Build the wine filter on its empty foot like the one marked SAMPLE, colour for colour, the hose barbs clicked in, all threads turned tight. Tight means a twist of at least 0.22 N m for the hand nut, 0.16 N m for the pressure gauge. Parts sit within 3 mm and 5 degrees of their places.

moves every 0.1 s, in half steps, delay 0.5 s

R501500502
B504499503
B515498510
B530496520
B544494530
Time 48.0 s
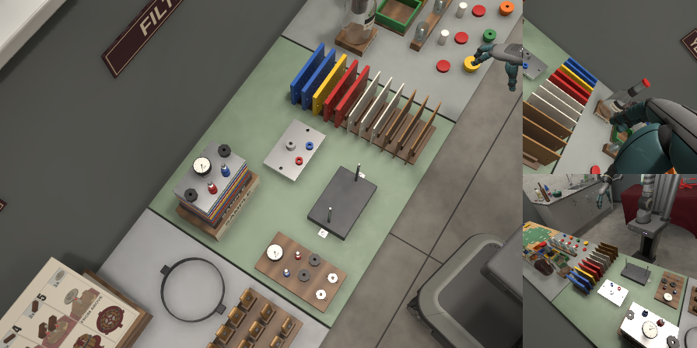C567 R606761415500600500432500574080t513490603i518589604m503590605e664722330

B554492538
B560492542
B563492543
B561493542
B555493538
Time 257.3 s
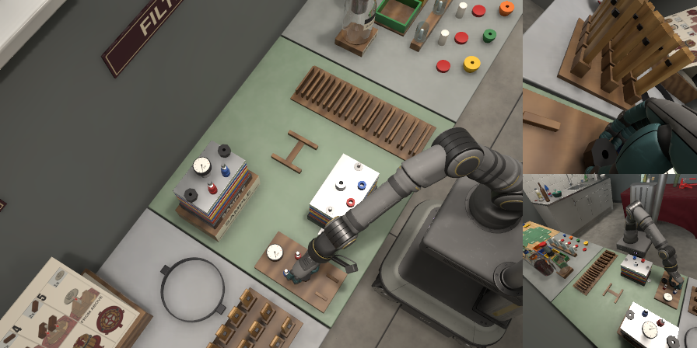C567 R496848323500600500411500455026t513518605i518557606m503558605e581767371

R560380599500494500500
R568380615502492499500
R575386626501492497500
R581400631501492497500
R584416636501492497500e611462447
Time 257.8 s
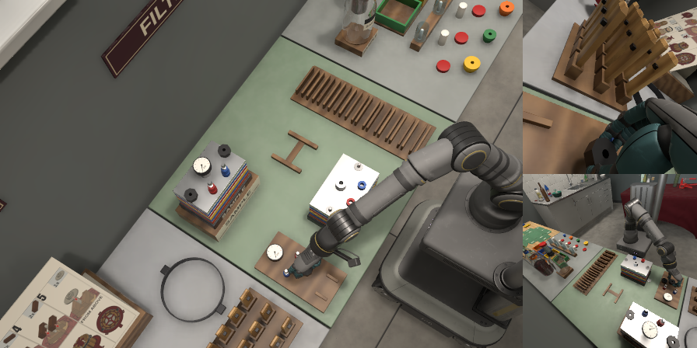C567 R498841326500600500411500455025t512519605i518557605m503556605e585763374

R589436640501490497500e586472396
R588452643499490498500e555484380
R584468641498490501500e528496406
R579484632
R567500614498494501500
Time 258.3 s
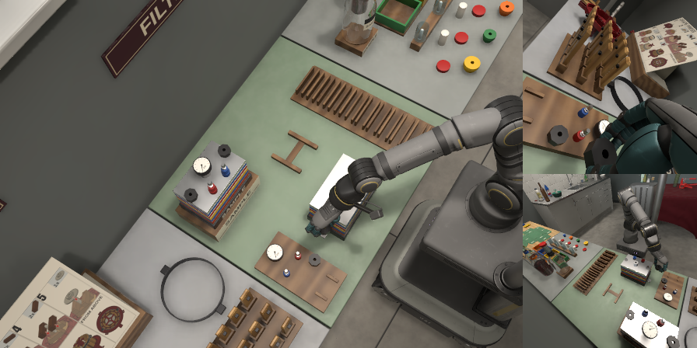C567 R511818349499600500412500452025t512519605i518557605m503556605e607752381

R552512590
R533518560
R518520536
hold
hold
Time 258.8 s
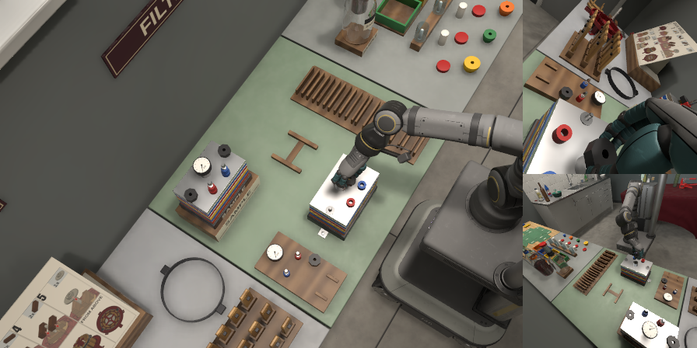C567 R528809376500600500416500446025t512519605i518557605m503556605e619749363

hold
R501500502
hold
hold
R498510501500508500500
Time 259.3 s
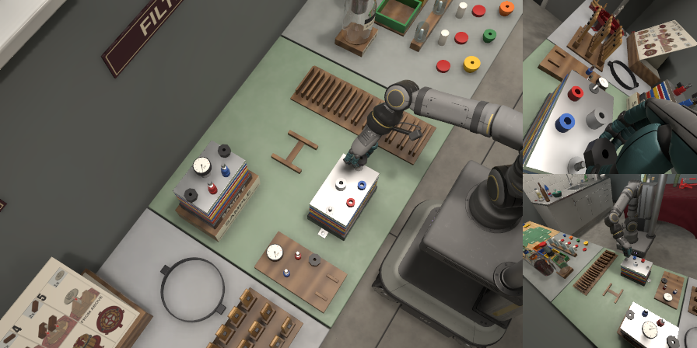C567 R535812389500600500416500445025t512519605i518557605m503556605e620749365

R496522500500514500500
R496528500500514500500
R497526502500510500500
R498520501
R499514503
hold
R499504503
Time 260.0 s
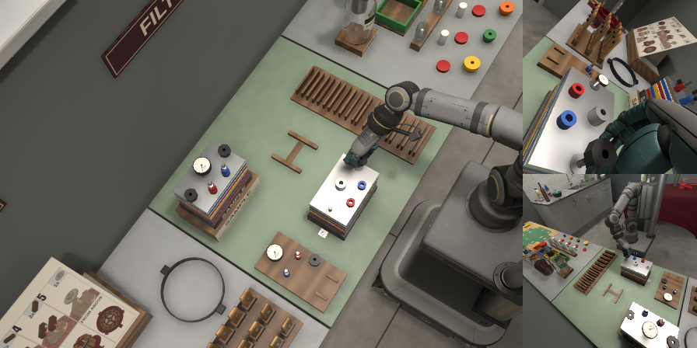C567 R535813389500600500415500448025t512519605i518557605m503556605e620749365

Rt504528490m500492497
hold
hold
hold
hold
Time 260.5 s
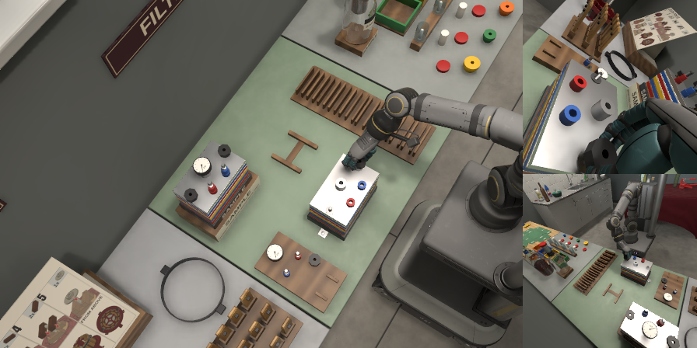C567 R534817389500600500413500452025t512519605i518557605m503556605e620749365

hold
Re506500506
hold
R500504500e507498512
R500510500e505498511
R500514500500524500500e511498488
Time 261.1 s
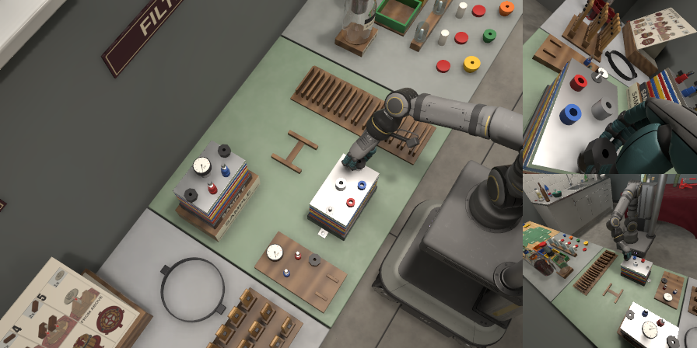C567 R534818389500600500413500452025t513519604i518557605m503556605e620749365

R499510503500566500500
R499504503502606499500
R499502503500630500500e526522372
R499504506501616502500
R499504506501578502500
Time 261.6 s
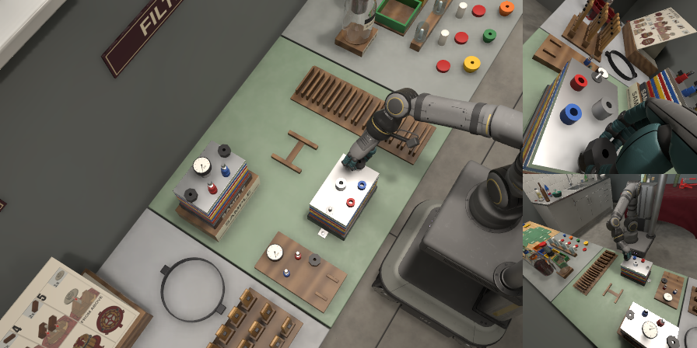C567 R534818389500600500413500452025t513519604i518557605m503556605e620749367

hold
hold
R499504503
hold
R498504504t501521494i499486496m501495499
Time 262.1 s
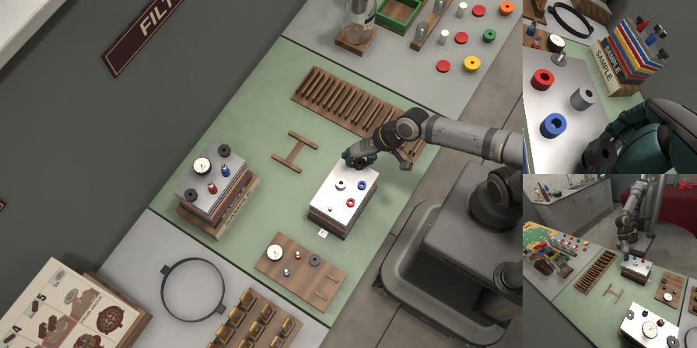C567 R534819389501600500401501512024t513519604i518557605m503556605e625751351

R492502505t500507499i500495499m500498500
R484500505t500499500i500501500m500501500
R472500494t500499500i500502500
R460502482t500501500i500503500m500503500
R450502484t501503499i500504500m500503500
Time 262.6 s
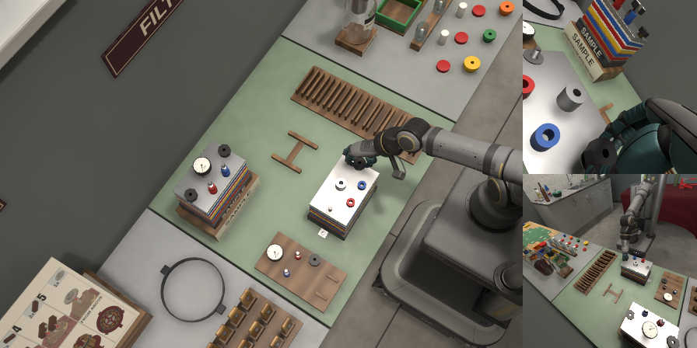C567 R534819389500600500404500528024t513519604i518557605m503556605e625753345

R445502499t502503499i500506500m500506500
R452500525t501504499i500507500m500508500
R468500546t499505499i500506500
R495498555t496506499
R521500553t492505500
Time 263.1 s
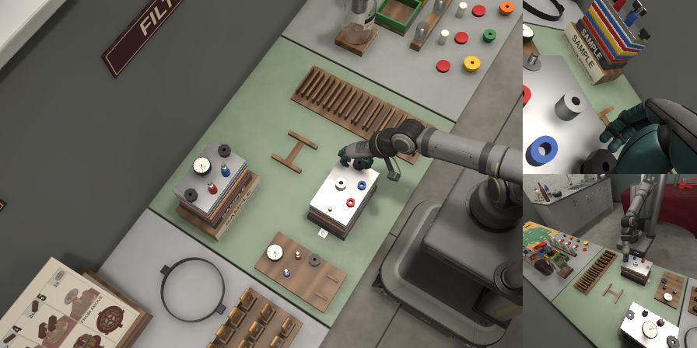C567 R531819388501600500404501528037t511508605i518559605m503558605e623752346

R543502534t490500500
R555504508t490494501
R547504480t493490501
R531502459t498488501
R504500450t501490501e512514455
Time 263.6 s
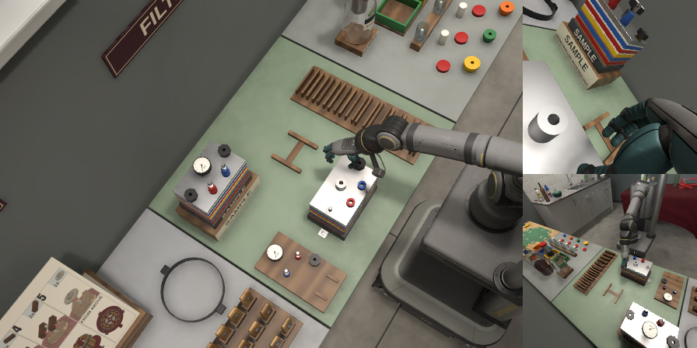C567 R523819392500600500404500529036t520517603i518566605m503566605e617751354

R480500453t505492501
R460502471t508497501
R449502494t510502501
R453500523t509507501
R466500543t505511501
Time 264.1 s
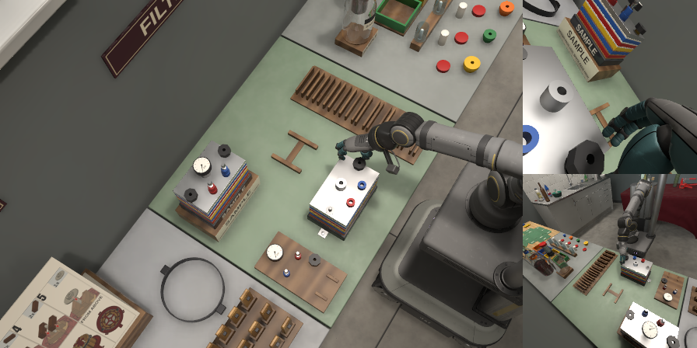C567 R532819392500600501404500528041t504513603i518567605m503566605e622751350

R494498554t500513500
R520500554t495513500
R542502537t490508500
R553504514t487499500
R548504482t488491501
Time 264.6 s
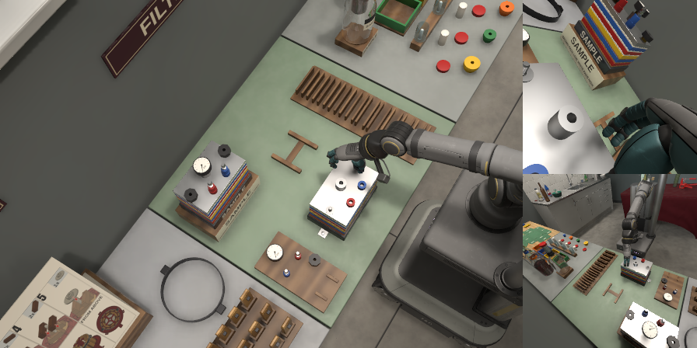C567 R525820388501600500404501528052t518501604i518567605m503566605e618752349

R533504458t492485502
R505502447t498484502
R480502449t504486501e497508473
R459502469t509492501e477502498
R448502493t512499501
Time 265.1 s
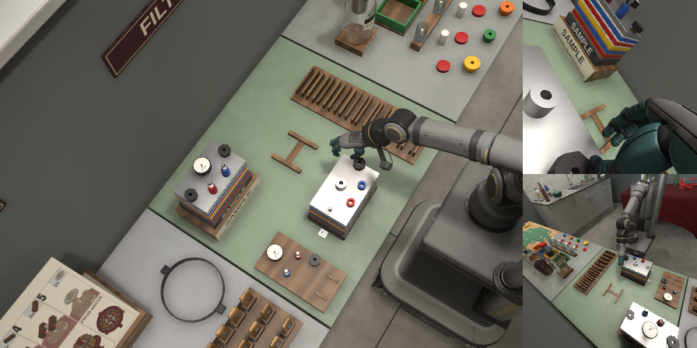C567 R529819395500600500404500529027t512527602i518567605m503566605e619751353

R453500523t511506501
R467500545t507510500
R494498554t501513500
R520500554t496513500
R542502537t492508500
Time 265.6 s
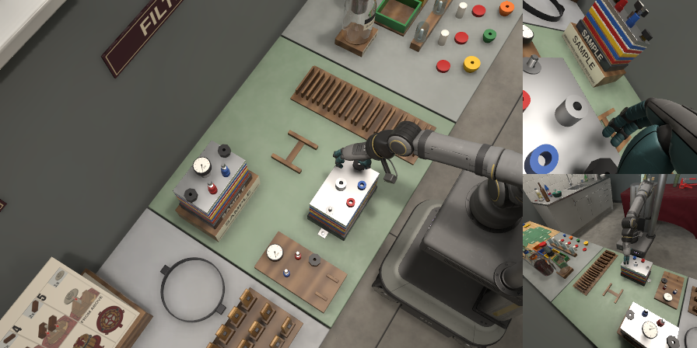C567 R528820387500600501404500528053t507501604i518567605m503566605e621753346

R555504515t490500501
R550504482t489491502
R536504460t488484503
R521504458t494479503
Rt500480502
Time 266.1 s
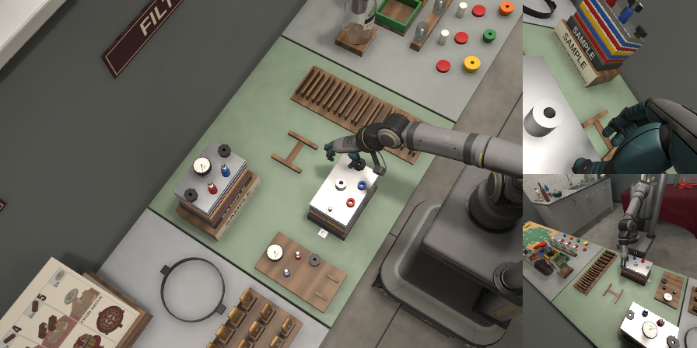C567 R524820394500600500404500529034t525520603i518567605m503566605e616751353

Rt507487501
Rt507493500
Rt505502500
R501500502t503506500
Rt502507500
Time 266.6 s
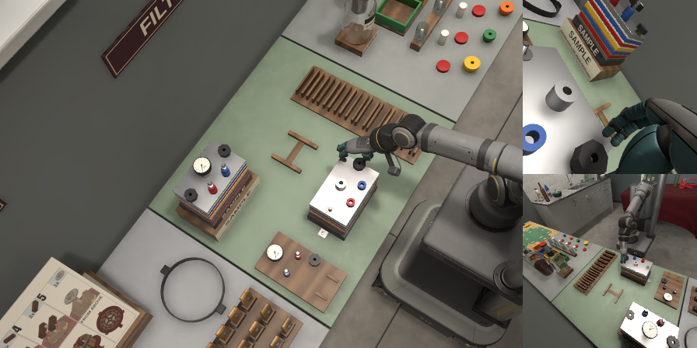C567 R532820391500600500404500528041t503513604i518567605m503566605e622752347

hold
Rt501503500
R491500494t501503500
R477500482
R461500480t501504500
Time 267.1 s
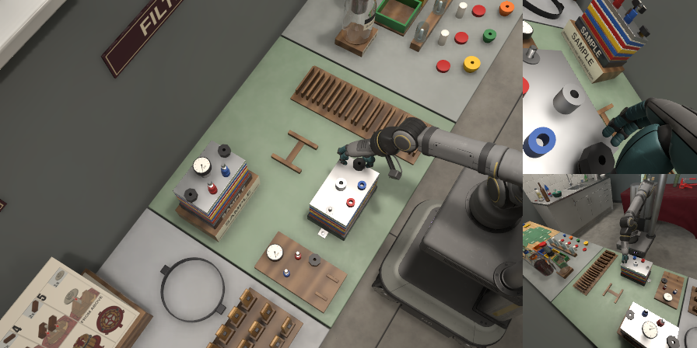C567 R532820390500600500404500528045t512509604i518567605m503566605e623753346

R449502490t503505500e466498517
R449500513t503508500
R460500537t501510500
R483500551t498510500
R509500556t495508500
R534502542t492503500
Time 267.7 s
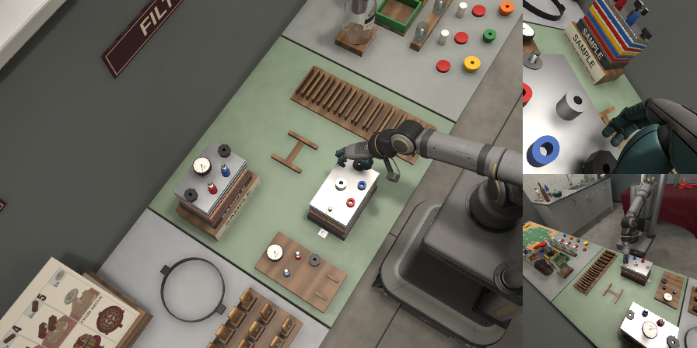C567 R530820388501600500404500528047t511507604i518567605m503566605e622753346

R550502523t491497500
R556502491t493492500
R552500462t496489500
R541500453500476500500t500488501
R526498462500436500500t503489501
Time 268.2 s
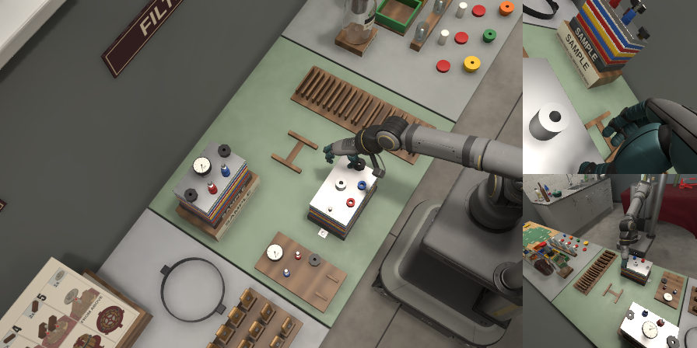C567 R523820392500600500404500528034t519519604i518567605m503566605e616751352

R512500481499396498500t506493501e509474596
R505502497499370498500t504499500e482476629
R502502503498384501500t503502500
R500500504499424503500
hold
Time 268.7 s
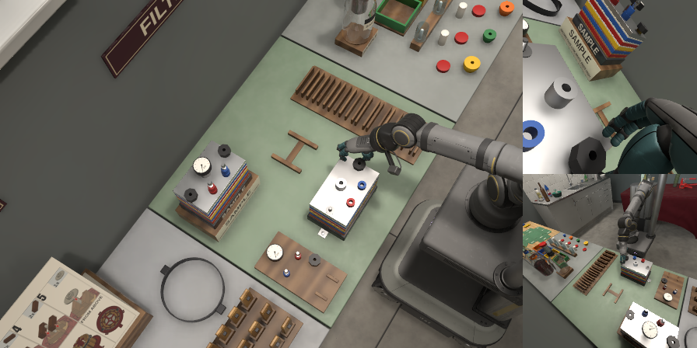C567 R533820391500600501403500526039t505515604i518567605m503566605e622752347

R501500502500488500500
hold
hold
hold
hold
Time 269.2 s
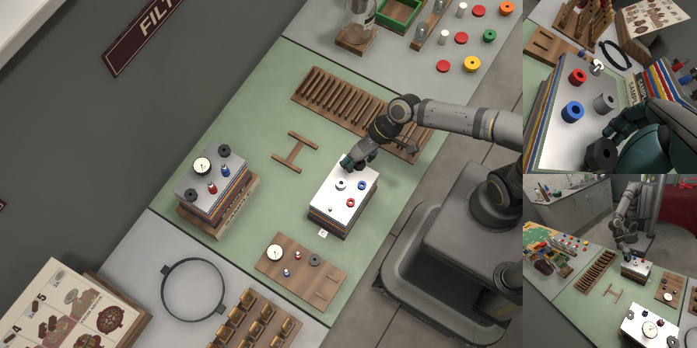C567 R535820389500600500410500457043t512511604i518567605m503566605e621749366

hold
Re504498510
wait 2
Re505500511
R499498503500492500500t500503500i500497500m501497500
R500496500500456500500t500505500i500495500m501495500
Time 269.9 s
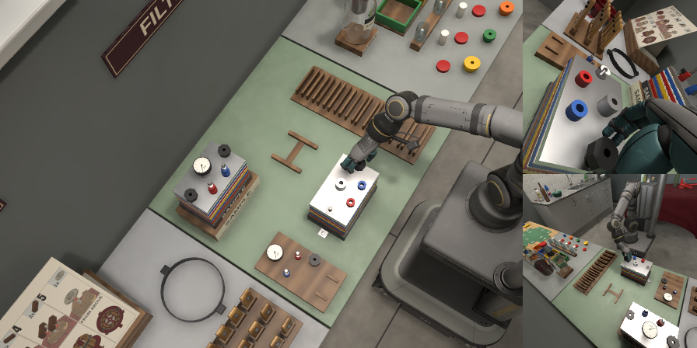C567 R535820389500600501412500452042t512512604i518567605m503566605e621749367

R499496503500426500500
R499500503500432500500t500504500i500495500m500495500
R499502503498458501500t500504500i500495500m500496500
Rt500504500i500495500m500496500
Rt500504500i500499500m500501500
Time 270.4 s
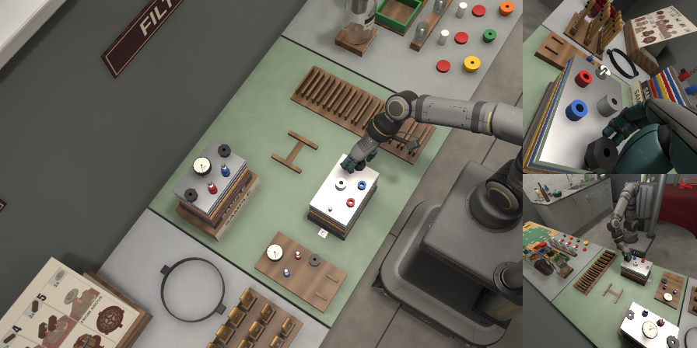C567 R535820389500600500413500451041t512512604i518566605m503566605e622749369

R501500502500498500500t501505499i500496499m500498499
Rt501517496i499488497m500494498
Rt503527491i499481494m500490497
R501500502500510500500t503529489i499479493m500489496
R501500502500546500500t503529489i499479493m500489497
